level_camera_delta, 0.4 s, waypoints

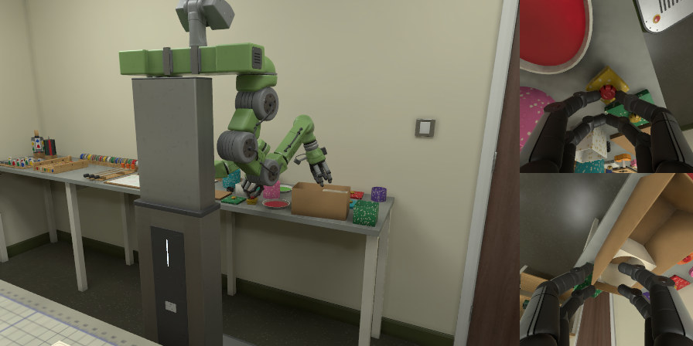R 273 370 1472, 37 93 5, -15 0 99, 35, tips 18 -26 146, 18 25 147, -18 25 147, -18 -25 147. L -44 500 1700, -19 95 26, -87 -4 -50, 18, tips 18 19 145, 18 -16 144, -18 -5 141, -18 5 141. Base. Camera 544, 0 22 97, 100 0 0

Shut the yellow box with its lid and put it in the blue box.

R500499499500500500501t500500500i500500500m500500500r500500500 L461439530501502500485t500478491i500529486m500516491r500484491 B500500500
